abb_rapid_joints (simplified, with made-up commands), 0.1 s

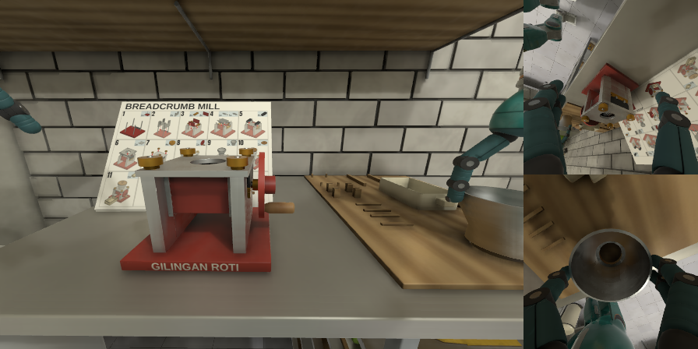R joints 55 119 -56 125 -72 71 -23, 290 -449 92, -1 0 -100, -69 -72 1, 106, tips 0 -63 146, 12 60 147, -12 60 146. L joints 99 77 -71 112 -65 70 71, 438 149 196, 11 -41 -91, 97 26 0, 126, tips 0 75 146, 12 -74 146, -12 -74 147. Torso joints 480. Base. Head -20 14. Camera 196 -32 185, 91 -33 -24, -34 -94 0
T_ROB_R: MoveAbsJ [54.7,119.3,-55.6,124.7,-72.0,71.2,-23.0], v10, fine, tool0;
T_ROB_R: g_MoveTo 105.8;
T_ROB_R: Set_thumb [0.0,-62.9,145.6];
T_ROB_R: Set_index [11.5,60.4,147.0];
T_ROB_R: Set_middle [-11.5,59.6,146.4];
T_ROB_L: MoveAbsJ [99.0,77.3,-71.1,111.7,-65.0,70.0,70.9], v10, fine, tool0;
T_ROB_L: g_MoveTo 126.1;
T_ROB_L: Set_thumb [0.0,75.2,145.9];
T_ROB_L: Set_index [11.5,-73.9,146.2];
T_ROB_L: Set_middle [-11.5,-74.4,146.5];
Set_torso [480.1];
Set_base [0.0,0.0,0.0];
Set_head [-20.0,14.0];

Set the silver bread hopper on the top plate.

T_ROB_R: MoveAbsJ [54.7,119.3,-55.5,124.7,-71.9,71.3,-23.1], v10, fine, tool0;
T_ROB_R: g_MoveTo 88.1;
T_ROB_R: Set_thumb [0.0,-44.9,147.6];
T_ROB_R: Set_index [11.5,46.5,148.6];
T_ROB_R: Set_middle [-11.5,45.7,148.4];
T_ROB_L: Set_thumb [0.0,75.2,145.7];
T_ROB_L: Set_index [11.5,-74.0,146.1];
T_ROB_L: Set_middle [-11.5,-74.5,146.1];
